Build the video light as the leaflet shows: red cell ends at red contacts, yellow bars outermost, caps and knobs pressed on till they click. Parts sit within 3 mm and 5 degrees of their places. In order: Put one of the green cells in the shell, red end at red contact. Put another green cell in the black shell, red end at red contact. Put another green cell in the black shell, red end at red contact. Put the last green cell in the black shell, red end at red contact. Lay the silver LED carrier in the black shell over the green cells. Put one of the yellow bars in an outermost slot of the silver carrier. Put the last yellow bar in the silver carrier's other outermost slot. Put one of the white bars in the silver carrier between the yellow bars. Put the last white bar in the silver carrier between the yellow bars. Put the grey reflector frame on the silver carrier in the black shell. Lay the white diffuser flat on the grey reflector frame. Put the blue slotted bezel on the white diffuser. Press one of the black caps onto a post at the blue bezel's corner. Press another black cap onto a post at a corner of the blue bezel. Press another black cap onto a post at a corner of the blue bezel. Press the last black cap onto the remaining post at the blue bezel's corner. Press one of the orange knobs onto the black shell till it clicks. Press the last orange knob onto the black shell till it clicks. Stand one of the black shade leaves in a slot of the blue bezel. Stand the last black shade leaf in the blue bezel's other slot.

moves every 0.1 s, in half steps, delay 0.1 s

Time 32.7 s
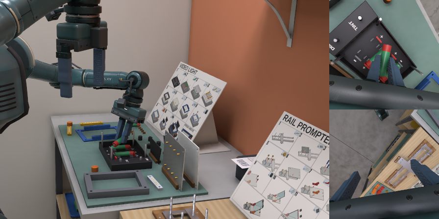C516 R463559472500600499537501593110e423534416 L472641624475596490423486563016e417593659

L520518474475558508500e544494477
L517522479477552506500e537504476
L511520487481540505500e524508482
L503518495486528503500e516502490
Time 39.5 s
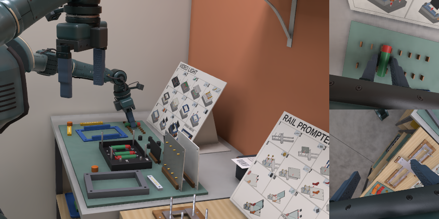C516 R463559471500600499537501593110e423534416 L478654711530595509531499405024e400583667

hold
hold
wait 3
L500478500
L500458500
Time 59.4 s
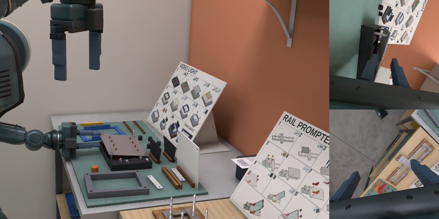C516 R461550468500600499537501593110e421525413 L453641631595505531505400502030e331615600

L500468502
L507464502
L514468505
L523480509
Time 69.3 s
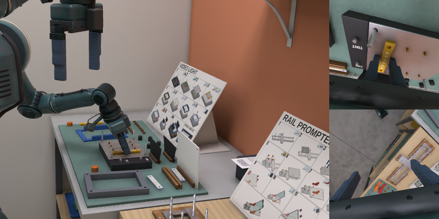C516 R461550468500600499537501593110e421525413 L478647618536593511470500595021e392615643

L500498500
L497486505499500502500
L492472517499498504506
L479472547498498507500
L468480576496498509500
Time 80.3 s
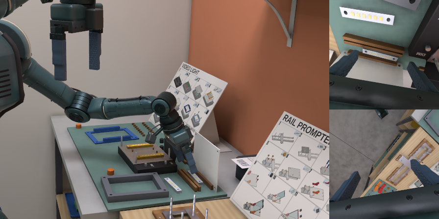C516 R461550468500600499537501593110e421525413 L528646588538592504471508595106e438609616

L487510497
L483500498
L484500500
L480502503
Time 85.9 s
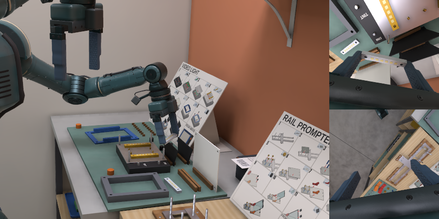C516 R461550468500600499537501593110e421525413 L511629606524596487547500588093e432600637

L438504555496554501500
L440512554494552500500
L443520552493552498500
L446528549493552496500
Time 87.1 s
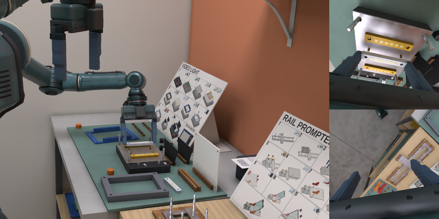C516 R461550468500600499537501593110e421525413 L488642626510593464596500528093e408597653

L502512500500498498500
L501522498
L500526498
L500520500
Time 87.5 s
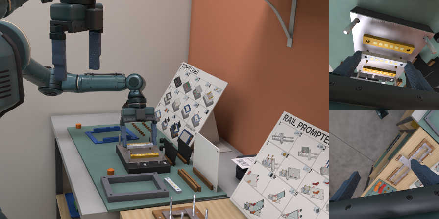C516 R461550468500600499537501593110e421525413 L488645626511593464596499528093e407598653

L500512500
hold
hold
L500502500500500500510
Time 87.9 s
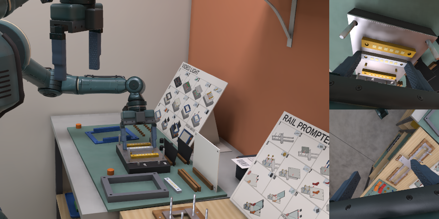C516 R461550468500600499537501593110e421525413 L488647626511593464596500529093e407598653

L500502500500500500507
hold
hold
L500490500500496500500
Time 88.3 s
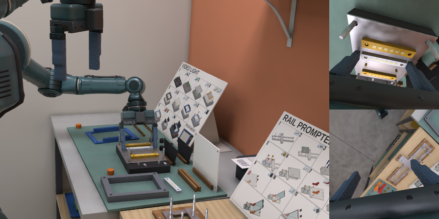C516 R461550468500600499537501593110e421525413 L488647626511593464596500528100e407599653

L502470500502492501500
L512450491505480503460
L530440478506462507460
L543444464508448508460
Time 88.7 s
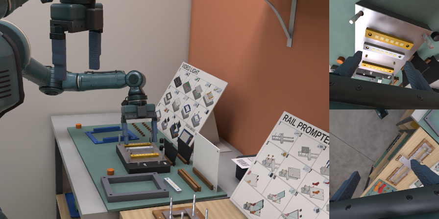C516 R461550468500600499537501593110e421525413 L490640625513594467592500539087e408597653

L554454453508442506460
L563468447507440504460
L566478444507438504466
L568488442505438503500
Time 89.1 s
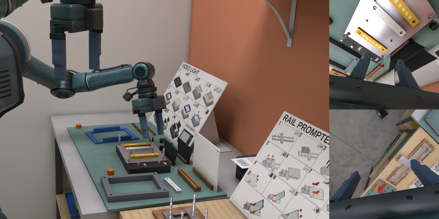C516 R461550468500600499537501593110e421525413 L502631615520596479569501573051e419598648

L568494442504438499500
L568502442503438497500
L568508442503438495500
L566516442500440494500
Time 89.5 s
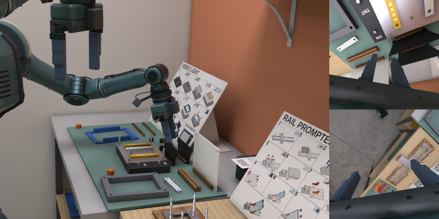C516 R461550468500600499537501593110e421525413 L516630603526596493530499595030e433600635

L564524445500440492500
L560534450499440490500
L551546456499444488500
L538552470499452488500
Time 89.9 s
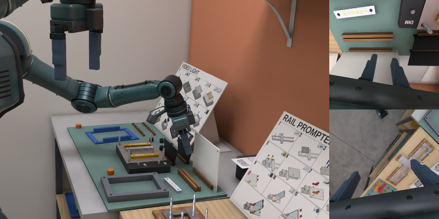C516 R461550468500600499537501593110e421525413 L529636592532594506487498599030e443601619

L521550484500466492500
L507536494499480494500
L502516500
hold
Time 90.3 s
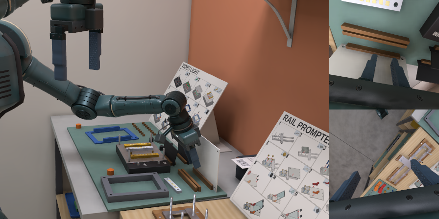C516 R461550468500600499537501593110e421525413 L533644589536593512466500594030e444604611

hold
hold
L499516502
L499530504
L499534502
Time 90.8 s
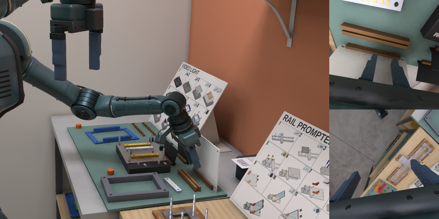C516 R461550468500600499537501593110e421525413 L533645589536593512466501594030e444605611

L498528500
L500524500
L498522500
L489512499
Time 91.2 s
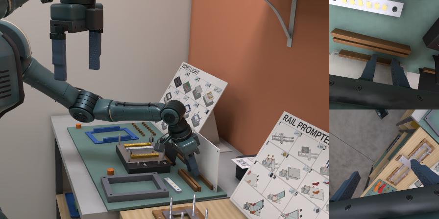C516 R461550468500600499537501593110e421525413 L533652589535593512466501594030e443607610

L479504497
L473500499
L469502500500500502500e485508520
L463504499
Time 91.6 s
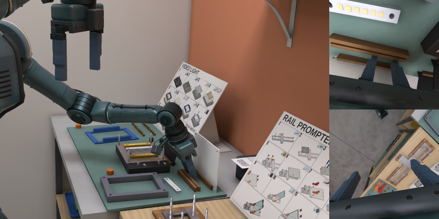C516 R461550468500600499537501593110e421525413 L530653589536592512467501594030e441609611

L463504501
L463506501
L464506503
L464506503
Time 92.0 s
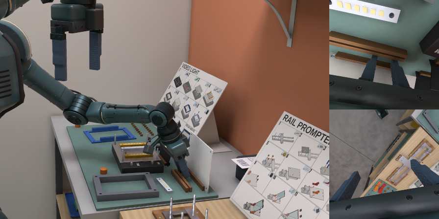C516 R461550468500600499537501593110e421525413 L524652589537592512467501594029e436611616

L468504504
L479490505
L489474505
L496462501
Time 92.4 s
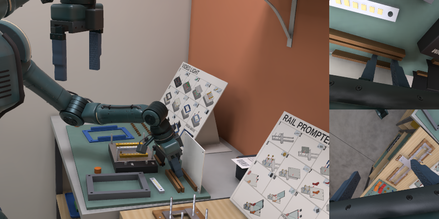C516 R461550468500600499537501593110e421525413 L520652589536592512467501594030e434612618

L498462500
L498478500
hold
hold
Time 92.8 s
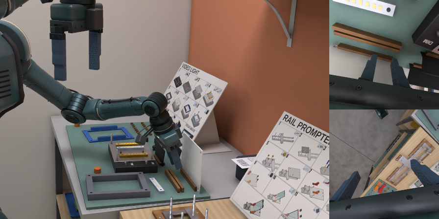C516 R461550468500600499537501593110e421525413 L519645589535593512466500594030e435611619

hold
L499492496503514505500
L494486491507530511497
L488484485512544515500
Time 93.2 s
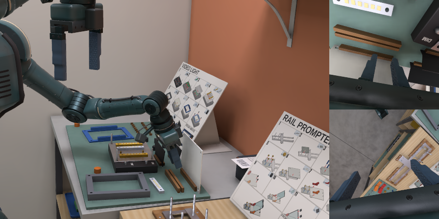C516 R461550468500600499537501593110e421525413 L519644589534593512473498596029e436610619

L482486478513554519500
L479488472512560522500
L476492471511562520500
L476498469509562520500
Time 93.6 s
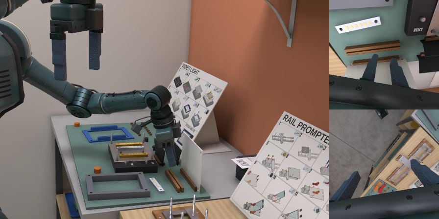C516 R461550468500600499537501593110e421525413 L515641584525597509513488598027e439606619

L475500467507562519500
L475502467505562519500
L475502467504562517500
L476506469502562518500
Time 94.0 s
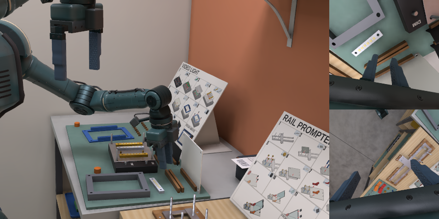C516 R461550468500600499537501593110e421525413 L509641576513599504561488579027e443603618

L476510471502562516500
L480514476500558515500
L482516480499554513500
L488516486499542511500
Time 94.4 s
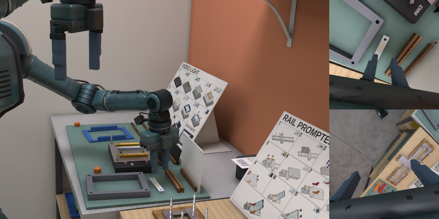C516 R461550468500600499537501593110e421525413 L505644572505600502586495551027e444601617

L494514491498528507500
L497508497499514502500
hold
hold
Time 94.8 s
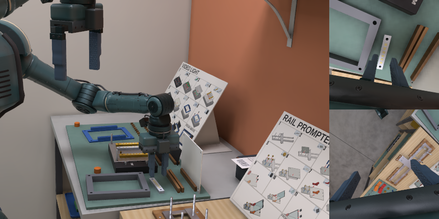C516 R461550468500600499537501593110e421525413 L504646570501600500594499534027e444601616

hold
L500522498
L499542496
L499546496
L500536500500500500473
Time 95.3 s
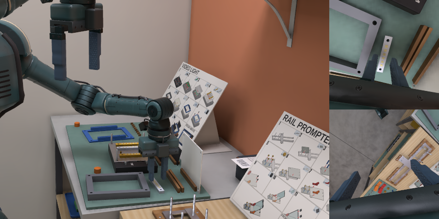C516 R461550468500600499537501593110e421525413 L503650570501600500594499534027e444603615

L500520500
hold
L500500498
L500496500500502500500
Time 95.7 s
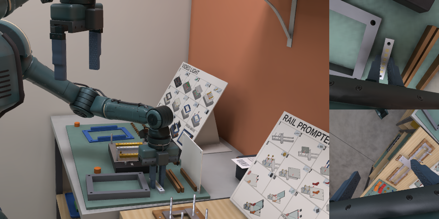C516 R461550468500600499537501593110e421525413 L503655570501600501594499534015e443604615

L499474504500510500500
L495448512500522500500
L486432533500542500500e501466545
L476432553500560500500
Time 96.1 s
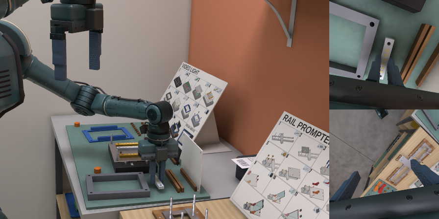C516 R461550468500600499537501593110e421525413 L503650570501600501596499527014e443602617

L471442571500570502500
L466458579500572502500
L465472581500570502500
L463480584500570502500
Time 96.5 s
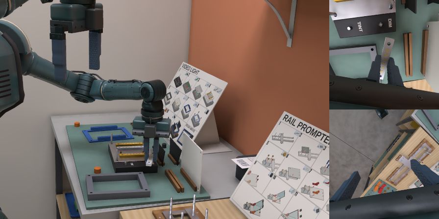C516 R461550468500600499537501593110e421525413 L497638584501600501598499480014e439595631

L463490584500572502500
L463496584500572500500
L463506582500570500500
L466512579500570500500
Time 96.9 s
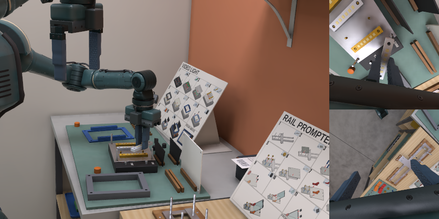C516 R461550468500600499537501593110e421525413 L490635601501600501576500435014e429590645

L471522571500568502500
L476528560500564502500
L481532540500550502500
L489530521500534500500
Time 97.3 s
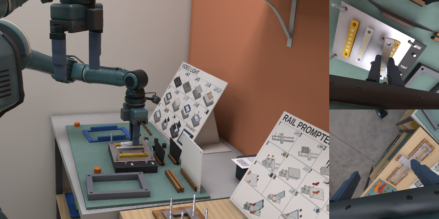C516 R461550468500600499537501593110e421525413 L483640617500600500532500405014e417585655

L496518507500518500500
hold
L502500500
hold
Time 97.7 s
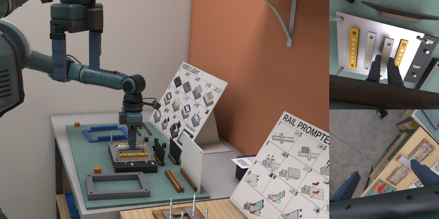C516 R461550468500600499537501593110e421525413 L482643619500600500521500402014e416586655

L500502500
L498510500500500498500
L499520502
L499524502500500498500
L500520500
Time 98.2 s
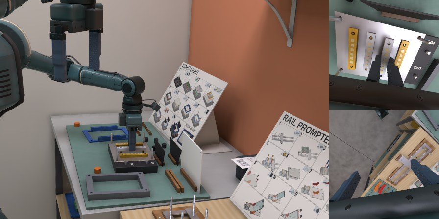C516 R461550468500600499537501593110e421525413 L482645619501600500521500402014e415586655

L500512500
hold
hold
hold
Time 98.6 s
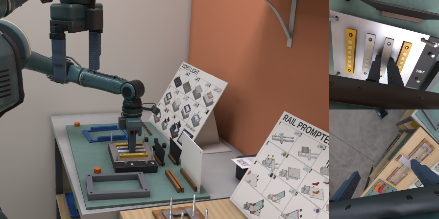C516 R461550468500600499537501593110e421525413 L482648619501600500521500402014e415587655

L500502500500502500510
L500502500500502500507
hold
hold
L498492500
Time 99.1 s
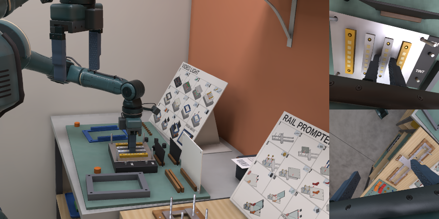C516 R461550468500600499537501593110e421525413 L482648619501600500520500402021e415587655

L498474499
L496452483499500502506
L489440455498500509500
L481446426497500513500
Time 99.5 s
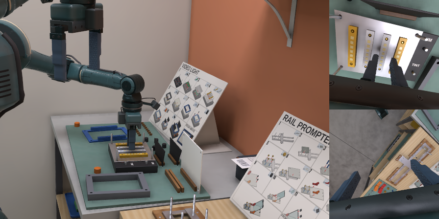C516 R461550468500600499537501593110e421525413 L481641617500600499520499402028e415586656

L475462407497500513500
L472482398497500513500
L470496396498500515500
L473512400498500515500
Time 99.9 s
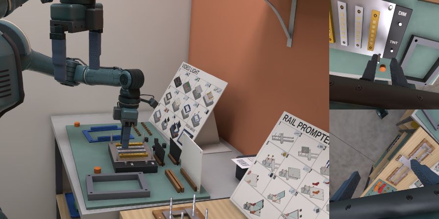C516 R461550468500600499537501593110e421525413 L476635597490600497520499402027e424588650

L475528409497500513500
L480538431497500511500
L488538460498500507500
L494530483499500504500
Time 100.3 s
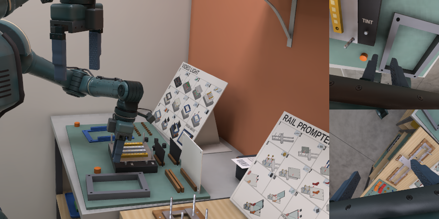C516 R461550468500600499537501593110e421525413 L471640580481598496520500402027e432594640

hold
hold
hold
hold
L500514500
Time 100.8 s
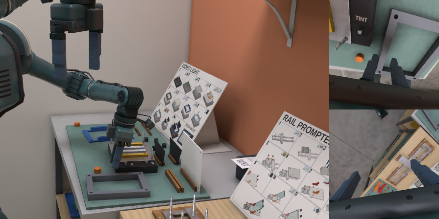C516 R461550468500600499537501593110e421525413 L470643579480598496520500402027e432596638

L500528500
L500536500
L502532500
L500528500
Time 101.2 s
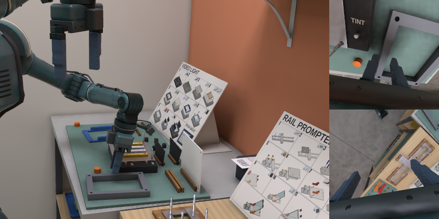C516 R461550468500600499537501593110e421525413 L470649579480598496520500402027e431598638

L500522500
L500512500
hold
hold
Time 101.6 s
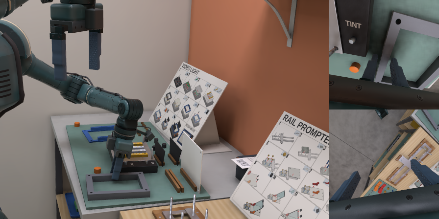C516 R461550468500600499537501593110e421525413 L471652579480598496520500402027e431599637

L500500500500500500472
hold
hold
hold
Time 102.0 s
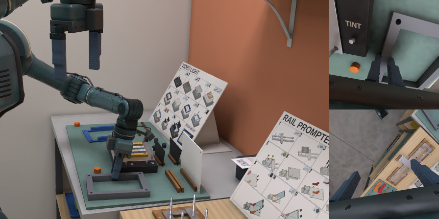C516 R461550468500600499537501593110e421525413 L471652579480598496520500402015e431599637

hold
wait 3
L499476502500492498500
L500450508501482498500
L498430525503462495500
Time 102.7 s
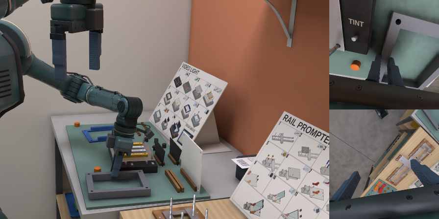C516 R461550468500600499537501593110e421525413 L470649579481598495524500403015e431599638

L496426542503444495500e476464545
L494436557503436495500
L493452564501434498500
L490466568501434498500
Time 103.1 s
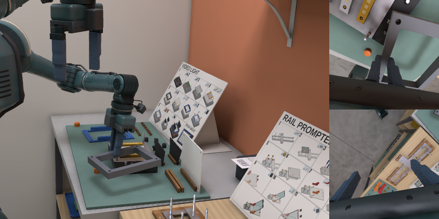C516 R461550468500600499537501593110e421525413 L469635589488599491560500420015e426592646

L491474570500434498500
L491482570498434499500
L491490570498434499500
L491496570498434499500
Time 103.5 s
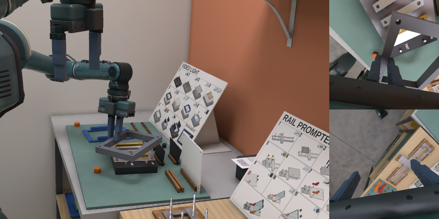C516 R461550468500600499537501593110e421525413 L468631604495599486590499457015e413586656

L492500566496434499500
L494506559494438501500
L494512549492444502500
L496514532494456501500
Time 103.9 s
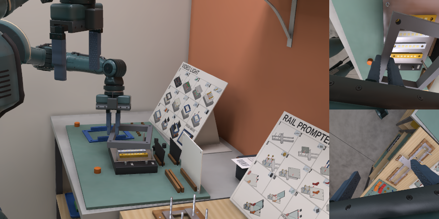C516 R461550468500600499537501593110e421525413 L466631617502598481600499502015e400578663

L498514517496470501500
L501508506498484500500
hold
hold
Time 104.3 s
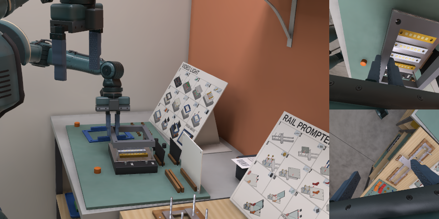C516 R461550468500600499537501593110e421525413 L466634620505598479598500522015e395575665

hold
L501506498
L506512499
L504516499
L502514500
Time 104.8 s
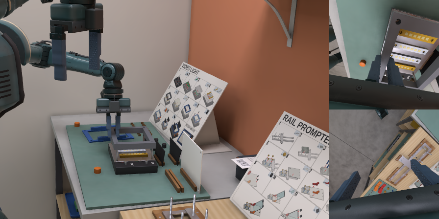C516 R461550468500600499537501593110e421525413 L466635620505598479598500521015e396575664

L500508500
hold
hold
L500512500
L500524500
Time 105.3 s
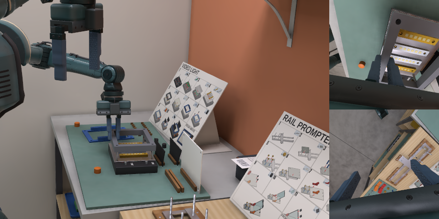C516 R461550468500600499537501593110e421525413 L466637620505598479598500521015e396576664

L500530500
L500526500
L500522500
L500520500502500500510
